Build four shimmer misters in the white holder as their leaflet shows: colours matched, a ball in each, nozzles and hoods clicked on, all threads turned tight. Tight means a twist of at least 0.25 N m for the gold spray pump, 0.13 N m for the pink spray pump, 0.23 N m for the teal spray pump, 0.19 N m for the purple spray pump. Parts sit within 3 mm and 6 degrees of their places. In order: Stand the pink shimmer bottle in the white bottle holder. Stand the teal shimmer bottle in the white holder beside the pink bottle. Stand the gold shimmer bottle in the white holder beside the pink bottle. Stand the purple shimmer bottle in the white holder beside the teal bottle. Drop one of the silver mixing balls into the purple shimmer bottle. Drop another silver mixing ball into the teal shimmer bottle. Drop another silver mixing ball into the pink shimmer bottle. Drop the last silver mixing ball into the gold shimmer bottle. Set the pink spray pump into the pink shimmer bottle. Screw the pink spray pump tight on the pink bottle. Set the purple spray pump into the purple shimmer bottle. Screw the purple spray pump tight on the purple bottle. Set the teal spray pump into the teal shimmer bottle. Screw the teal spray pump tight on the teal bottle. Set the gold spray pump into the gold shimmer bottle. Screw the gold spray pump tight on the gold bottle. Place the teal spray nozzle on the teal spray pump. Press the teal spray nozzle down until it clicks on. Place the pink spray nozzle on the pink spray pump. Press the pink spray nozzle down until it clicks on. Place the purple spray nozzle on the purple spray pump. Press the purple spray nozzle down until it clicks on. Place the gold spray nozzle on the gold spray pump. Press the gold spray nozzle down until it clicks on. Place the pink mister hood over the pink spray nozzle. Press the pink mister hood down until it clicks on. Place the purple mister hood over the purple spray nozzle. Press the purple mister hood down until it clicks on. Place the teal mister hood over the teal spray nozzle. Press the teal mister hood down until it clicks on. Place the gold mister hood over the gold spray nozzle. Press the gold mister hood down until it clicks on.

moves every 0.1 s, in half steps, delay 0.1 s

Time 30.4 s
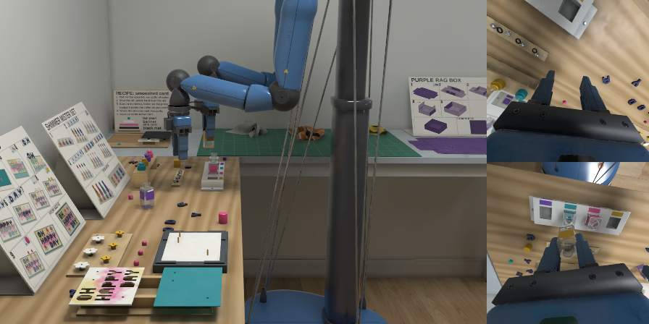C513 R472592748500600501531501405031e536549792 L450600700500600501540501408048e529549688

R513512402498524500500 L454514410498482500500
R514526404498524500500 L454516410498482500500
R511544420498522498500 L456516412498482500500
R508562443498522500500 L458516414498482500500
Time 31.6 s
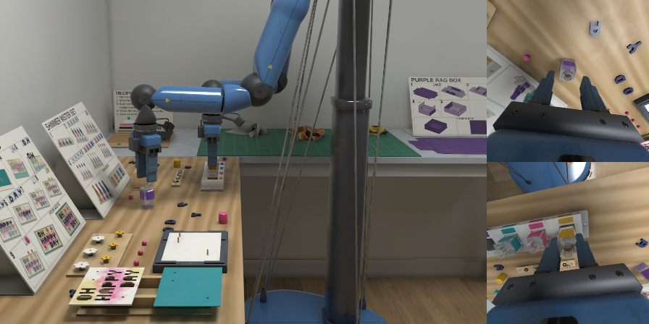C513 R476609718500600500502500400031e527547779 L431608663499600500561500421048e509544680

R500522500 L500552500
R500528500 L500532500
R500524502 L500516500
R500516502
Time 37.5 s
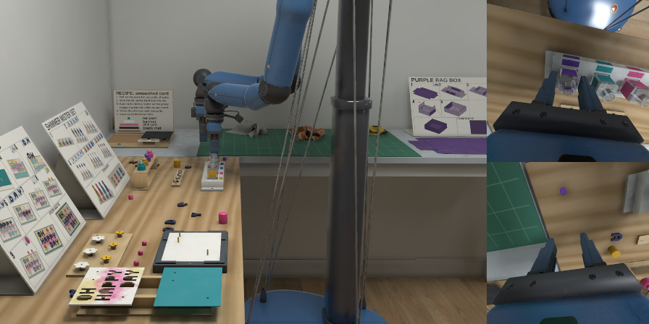C513 R463608813500600500501500400045e540549793 L476616767500600500501500400045e524546705

hold
L498486498500502500500
L496464498500508500500
L485446492500524500500
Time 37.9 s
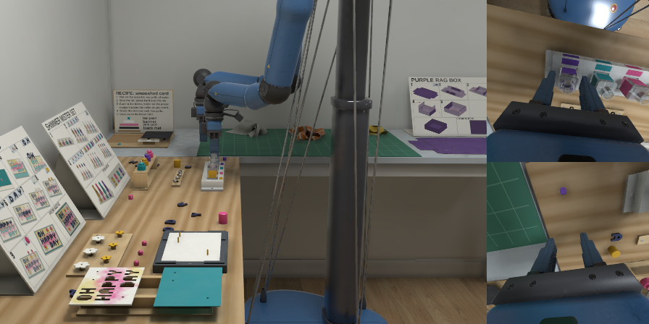C513 R463608813500600500501500400045e540549793 L475612767500600500498500400045e524546705

L468436481500544500500
L448448469500558500500
L429472459500564500500
L421500456500564500500
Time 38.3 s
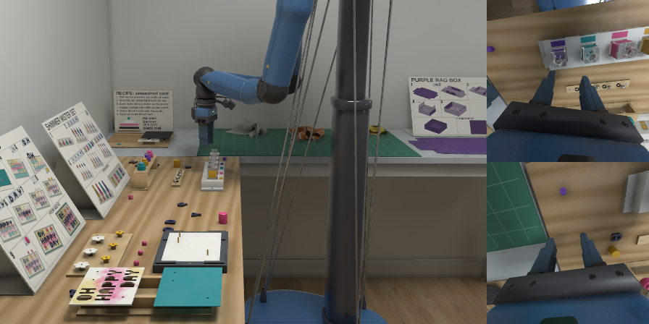C513 R463608813500600500501500400045e540549793 L466602762500600500464500407045e522546704

L421524456498564500500
L429544461498564502500
L444558468500562502500
L463558478500548500500
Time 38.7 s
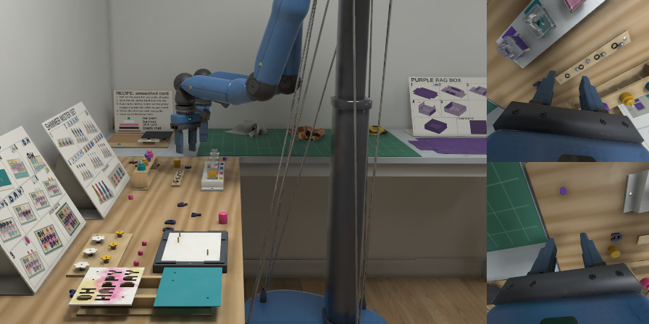C513 R463608813500600500501500400045e540549793 L448611753500600500421500439045e512543705

L483546490500526500500
L494530497500510502500
hold
hold
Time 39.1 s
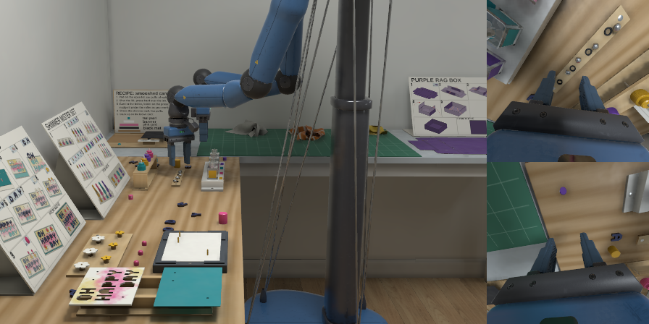C513 R463608813500600500501500400045e540549793 L446618751500600500414500449045e510542706

hold
hold
L502520500500500500480
L502538498
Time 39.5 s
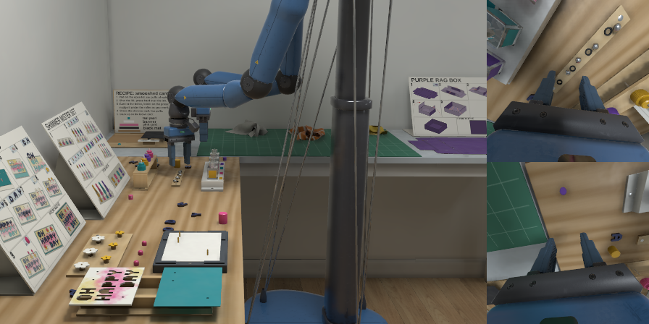C513 R463608813500600500501500400045e540549793 L446619751500600500414500449045e510542706

L502536498
L500522498
L500510500
hold
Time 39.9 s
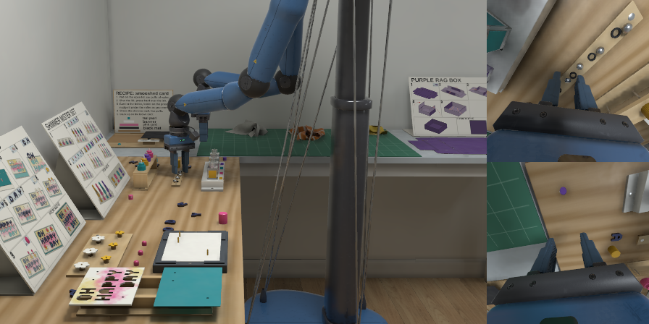C513 R463608813500600500501500400045e540549793 L446625751500600500414500449025e508541707

L502500500
hold
hold
hold
L500500500500500500483
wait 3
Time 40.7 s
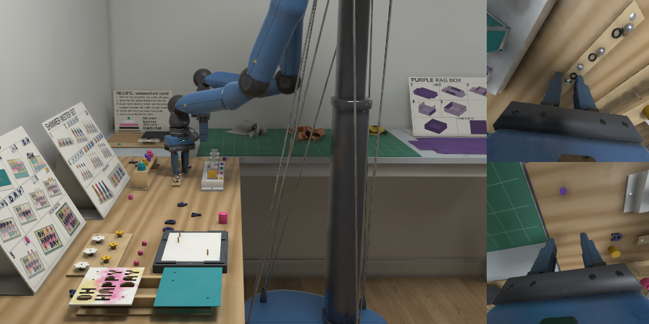C513 R463608813500600500501500400045e540549793 L446625751500600500414500449025e508541707

hold
hold
hold
hold
L502488502
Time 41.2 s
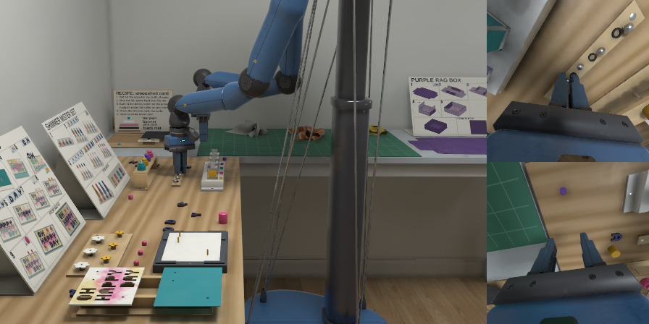C513 R463608813500600500501500400045e540549793 L446625751500600500414500449011e508541707

L506470503500496500500
L521454512500486500500
L543444524500474500500
L558444534500466500500
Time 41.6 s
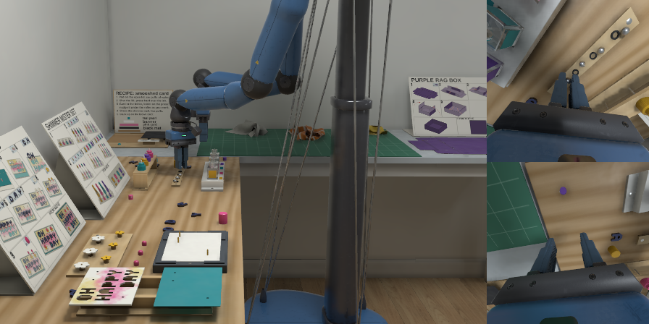C513 R463608813500600500501500400045e540549793 L449617753500600500418500442011e514543705

L567450539500464500500
L571456543500464498500
L573464542500464498500
L567476539500468500500
